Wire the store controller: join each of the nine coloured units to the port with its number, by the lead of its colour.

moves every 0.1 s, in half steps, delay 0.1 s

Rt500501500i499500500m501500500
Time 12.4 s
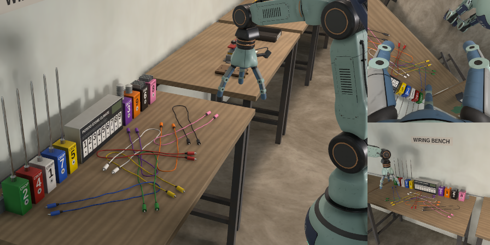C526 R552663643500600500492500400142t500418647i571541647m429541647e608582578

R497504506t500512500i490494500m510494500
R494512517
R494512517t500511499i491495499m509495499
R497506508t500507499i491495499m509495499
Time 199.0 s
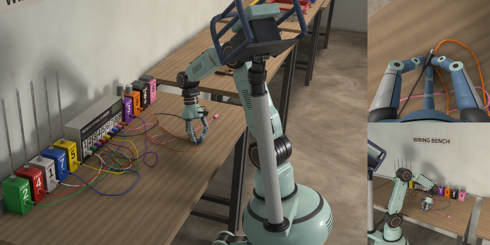C526 R519748711516593466402512486013t500481646i513507647m492506642e552640675

Rt500509497i489494494m503497499
Rt500508497
Rt500509497i489494494m504496498
R500512496t500511495i486492492m506494496
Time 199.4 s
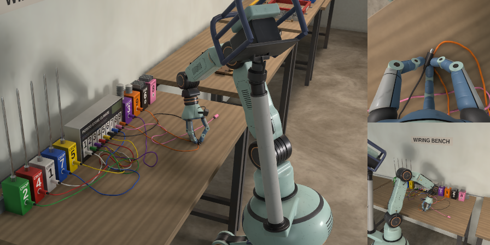C526 R520749711517593466402513486009t500482645i510506645m494506642e552640676

R500504496t500512496
R500490498t500512495m507494496
R500474498
R500466498t500508497i494494496m503496499
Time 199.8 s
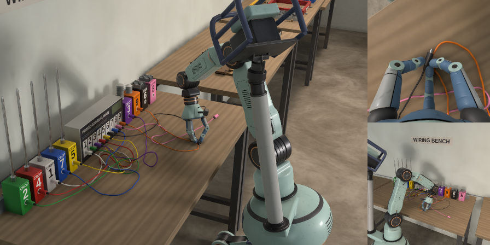C526 R519748711517593466402513486007t500483646i507506644m494506642e552640675

R500466500
R500480500
R500494500
hold
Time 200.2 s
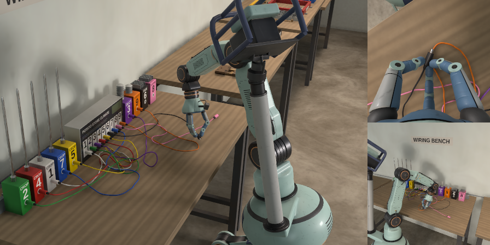C526 R519741711516593466402512486008t500483646i507506644m493506643e555638672

hold
R492476521511516505500t500511495i491493494m507495495
R479456548521534510500t500518491i483488487m515490489
R467456574525560511500t500522488i478485482m520487484
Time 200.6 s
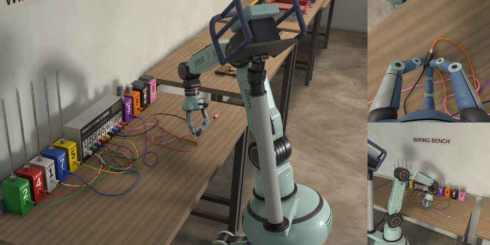C526 R518738714511595470401510495007t500483646i507506644m493506643e556638671

R457470591525582509500t500523486i477484479m521486482
R450482600519592510500
R450490602513596513500t500525484i474482476m523484479
R450494600510598515500t500528481i472480471m526483475
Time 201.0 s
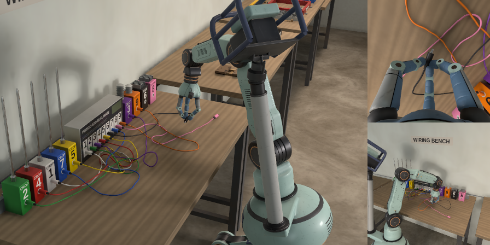C526 R508732735490598485416500554005t500484645i505507644m494506642e556638673

R450498600506600517500t500529480i471479469m527482473
R448504598500598520500
R444508600496596522500t500528481
R442514600493594525500t500529481i470479469m527481473
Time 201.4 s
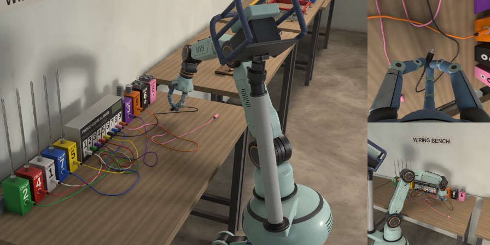C526 R496731757472596502477492597005t500485645i505507644m495506642e553642682

R440518599489588527500
R439524589489576525500
R442528576490560523500
R455526551494536517500m528481473
